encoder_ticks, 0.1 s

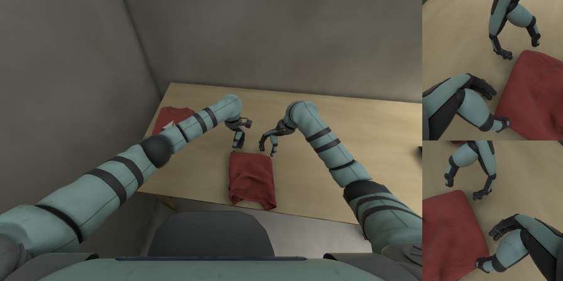R joints 32 41 -19 96 108 -124 61, 419 -239 51, -64 9 -77, 74 36 -57, 46, tips 13 10 104, 17 68 105, 3 69 105. L joints 67 -1 -46 54 92 -105 58, 437 -115 52, -64 9 -77, -61 55 57, 46, tips 13 -10 104, 18 -68 105, 3 -69 105. Torso joints 262. Base. Head 0 50. Camera 122 -1 578, 56 0 -83, 0 -100 0
2408,2516,1836,3137,3275,637,2747,46,13,10,104,17,68,105,3,69,105,2806,2037,1525,2664,3095,854,2712,46,13,-10,104,18,-68,105,3,-69,105,262,0,0,2048,2048,2618

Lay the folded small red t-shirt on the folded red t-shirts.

2394,2501,1840,3130,3248,648,2726,46,13,10,104,17,68,105,3,69,105,2795,2037,1514,2655,3085,877,2694,46,13,-10,104,18,-69,105,3,-69,105,263,0,0,2048,2048,2617
